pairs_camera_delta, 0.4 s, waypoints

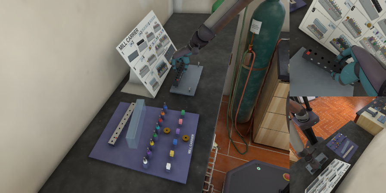R 183 -136 1022, 12 73 67, -92 -17 36, 21, tips 15 28 124, 24 64 126, 6 64 125, -10 42 56, -22 42 51. Base. Camera 673, -13 -72 -68

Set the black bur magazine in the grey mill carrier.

position x=+1 y=+7 z=+7 rotation rx=+0.0 ry=-0.4 rz=+0.0 grip=-15 thumb thumb_x=+2 thumb_y=+21 thumb_z=-6 index index_x=-2 index_y=-10 index_z=-4 middle middle_x=+0 middle_y=-9 middle_z=-3 ring ring_x=+0 ring_y=+0 ring_z=+1 little little_x=+0 little_y=+0 little_z=+0 | base forward=+0 left=+0 turn_left=+0.0
